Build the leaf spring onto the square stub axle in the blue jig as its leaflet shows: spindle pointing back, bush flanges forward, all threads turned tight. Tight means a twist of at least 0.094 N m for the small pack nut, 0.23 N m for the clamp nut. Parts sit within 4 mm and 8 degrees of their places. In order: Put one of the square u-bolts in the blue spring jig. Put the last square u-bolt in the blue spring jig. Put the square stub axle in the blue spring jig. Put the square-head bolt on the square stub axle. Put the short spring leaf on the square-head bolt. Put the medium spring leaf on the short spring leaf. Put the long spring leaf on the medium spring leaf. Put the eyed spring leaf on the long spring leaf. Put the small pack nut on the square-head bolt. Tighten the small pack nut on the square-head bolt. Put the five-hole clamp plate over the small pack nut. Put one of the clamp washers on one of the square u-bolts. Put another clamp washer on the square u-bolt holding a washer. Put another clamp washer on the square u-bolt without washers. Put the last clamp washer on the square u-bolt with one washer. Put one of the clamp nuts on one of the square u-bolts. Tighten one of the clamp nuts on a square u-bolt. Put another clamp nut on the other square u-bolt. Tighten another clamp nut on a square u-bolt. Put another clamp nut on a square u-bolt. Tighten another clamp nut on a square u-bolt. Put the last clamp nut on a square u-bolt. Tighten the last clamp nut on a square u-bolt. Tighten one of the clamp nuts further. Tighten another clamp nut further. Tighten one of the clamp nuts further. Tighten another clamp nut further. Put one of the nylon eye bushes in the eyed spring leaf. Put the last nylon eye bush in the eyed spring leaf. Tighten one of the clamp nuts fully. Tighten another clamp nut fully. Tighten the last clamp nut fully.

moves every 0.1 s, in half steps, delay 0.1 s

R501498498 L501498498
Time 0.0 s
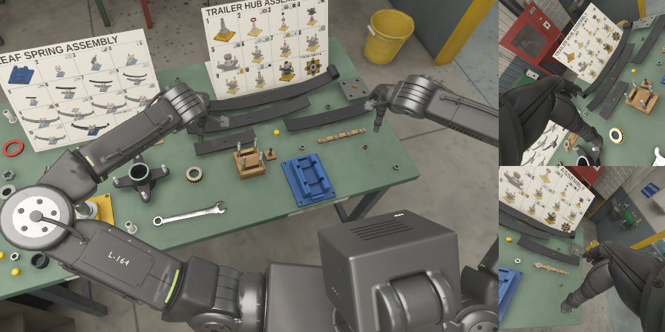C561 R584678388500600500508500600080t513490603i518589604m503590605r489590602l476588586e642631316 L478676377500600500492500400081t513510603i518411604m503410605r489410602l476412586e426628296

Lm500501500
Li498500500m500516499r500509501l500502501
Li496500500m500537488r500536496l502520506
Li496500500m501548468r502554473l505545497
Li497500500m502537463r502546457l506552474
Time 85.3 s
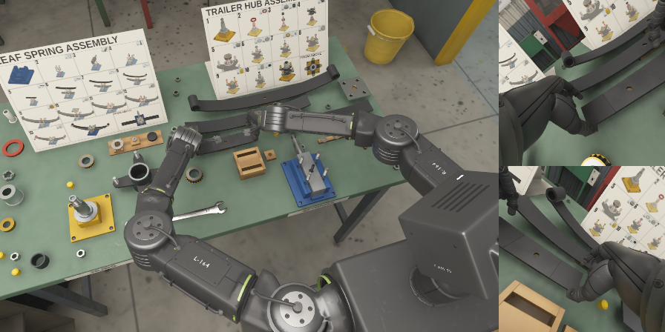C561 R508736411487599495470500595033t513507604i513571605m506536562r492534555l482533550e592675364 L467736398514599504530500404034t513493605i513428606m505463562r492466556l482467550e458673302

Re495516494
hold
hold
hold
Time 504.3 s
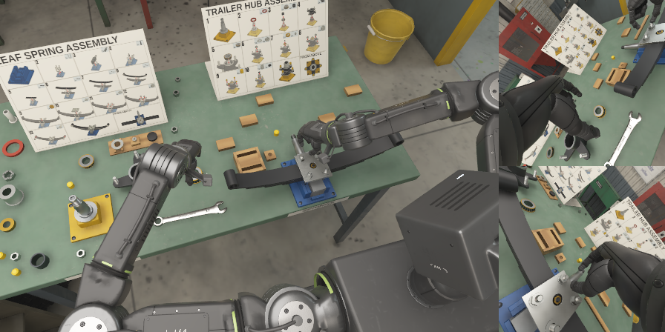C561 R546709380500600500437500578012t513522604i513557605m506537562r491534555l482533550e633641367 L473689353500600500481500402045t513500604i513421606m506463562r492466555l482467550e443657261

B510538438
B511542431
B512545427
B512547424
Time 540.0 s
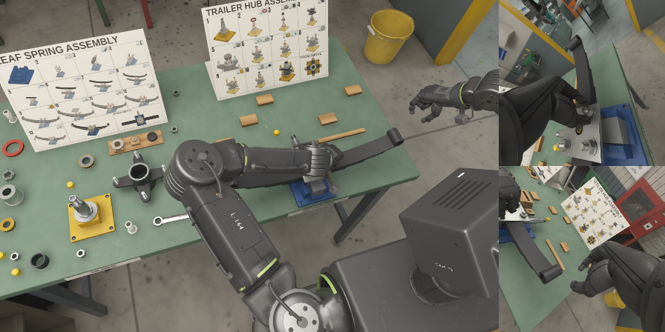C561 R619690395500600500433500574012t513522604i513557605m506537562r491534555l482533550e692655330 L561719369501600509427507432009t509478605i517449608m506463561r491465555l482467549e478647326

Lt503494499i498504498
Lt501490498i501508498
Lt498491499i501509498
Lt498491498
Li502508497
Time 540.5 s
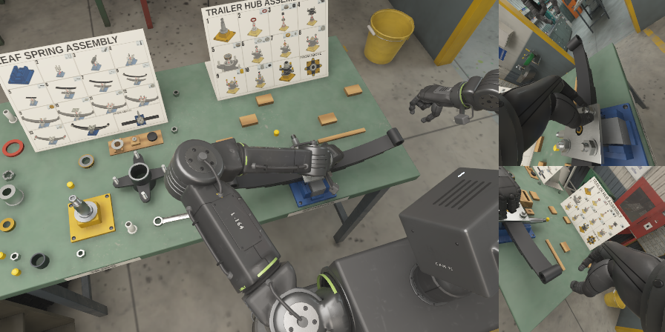C561 R619690395500600500433500574012t513522604i513557605m506537562r491534555l482533550e692655330 L561719369501600509427507432007t514476605i513449607m506463561r491465555l482467549e478647326

Lt498491498i503508497
Lt497490498i504509497
Lt497490498i504509497
Lt497489498
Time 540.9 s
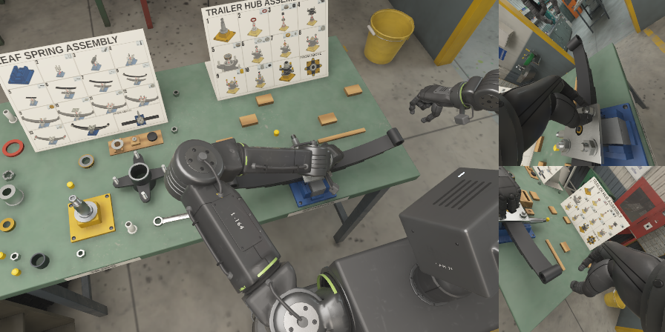C561 R619690395500600500433500574012t513522604i513557605m506537562r491534555l482533550e692655330 L561719369501600509427507432006t510476605i516451607m506463561r491465555l482467549e478647326

Lt499488498i502509497
Lt500489499
Lt498496500i503501500
Lt497499500i504498500
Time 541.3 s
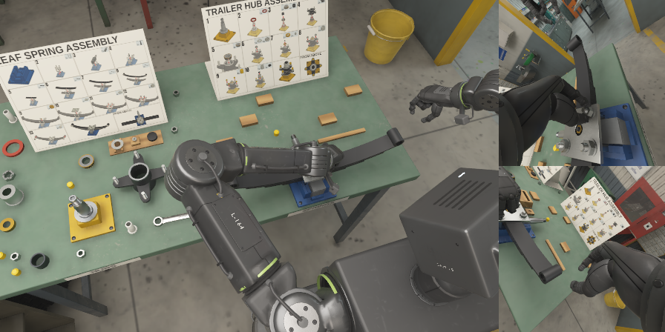C561 R619690395500600500433500574012t513522604i513557605m506537562r491534555l482533550e692655330 L561719369501600509427507432002t505473605i520454607m506463561r491465555l482467549e478647326

Lt496501500i504496500
L499500497t498503500i501495500
Lt504505500i496493500
Lt510506500i491492500
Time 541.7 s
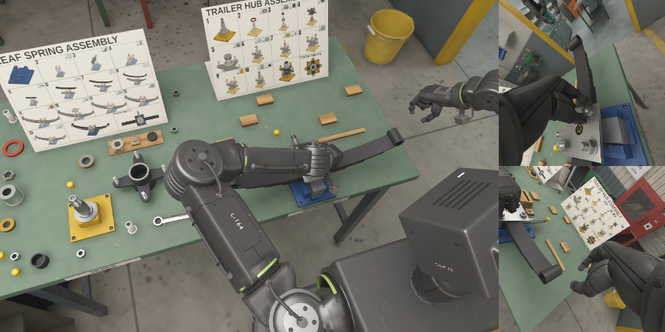C561 R619690395500600500433500574012t513522604i513557605m506537562r491534555l482533550e692655330 L561719369501600509427507432002t500473605i524453607m506463561r491465555l482467549e478647326

Lt513505500i490493500
Lt510501499i493496499
Lt505496499i497502499
Lt502491498i500507498
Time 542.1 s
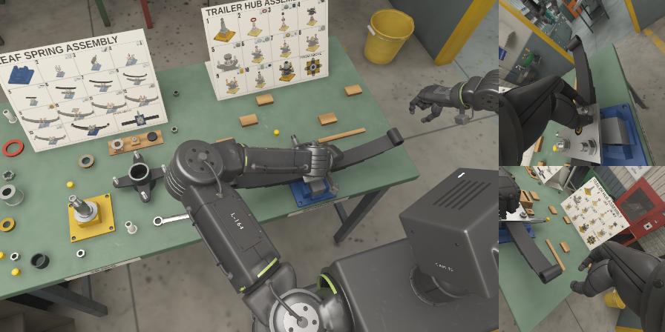C561 R619690395500600500433500574012t513522604i513557605m506537562r491534555l482533550e692655330 L561719369501600509427507432010t513478605i514448607m506463561r491465555l482467549e478647326

Lt500490499i501509498
Lt498491499
hold
Lt497491498i502508497
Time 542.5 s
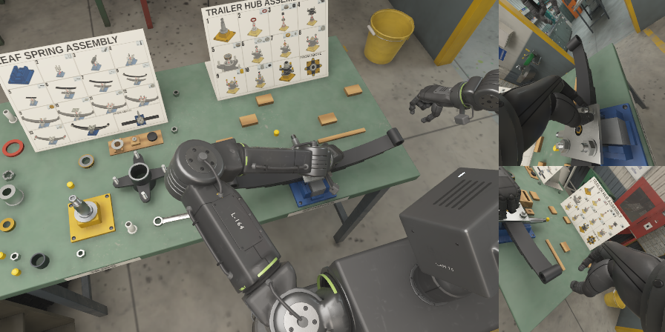C561 R619690395500600500433500574012t513522604i513557605m506537562r491534555l482533550e692655330 L561719369501600509427507433007t514476605i513449607m506463561r491465555l482467549e478647326

Lt496491497i503509497
Lt496490498i504509497
Lt496489498i504509497
Lt498489498i503509497
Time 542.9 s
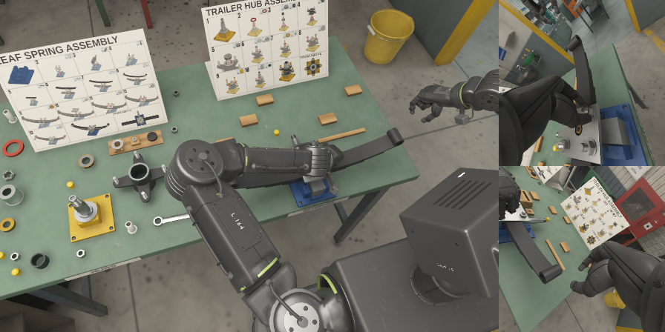C561 R619690395500600500433500574012t513522604i513557605m506537562r491534555l482533550e692655330 L561719369501600509427507432005t509475605i517451607m506463561r491465555l482467549e478647326

Lt499488498
Li500508498
Lt497498500i503499500
Lt495500500i504496500
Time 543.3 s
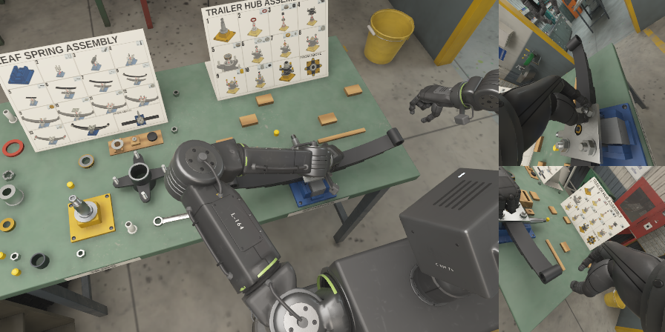C561 R619690395500600500433500574012t513522604i513557605m506537562r491534555l482533550e692655330 L561719369501600509427507432001t504472605i522455606m506463561r491465555l482467549e478648326

Lt497502500i503495500
Lt502504500i499493500
Lt508506500i493492500
Lt512506500i489492500
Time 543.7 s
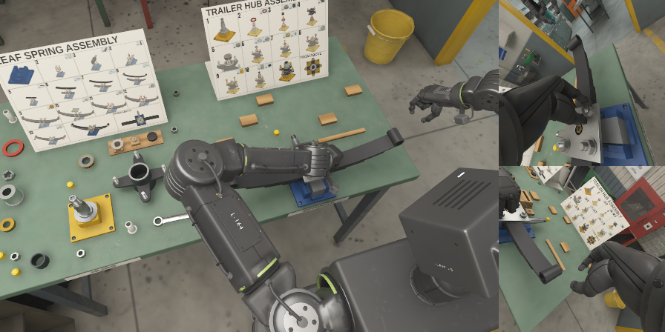C561 R619690395500600500433500574012t513522604i513557605m506537562r491534555l482533550e692655330 L561719369501600509427507432003t501474605i523453607m506463561r491465555l482467549e478647326

Lt511503499i491495499
Lt507498499i495499499
Lt503493499i499505498
Lt501490499i501508498
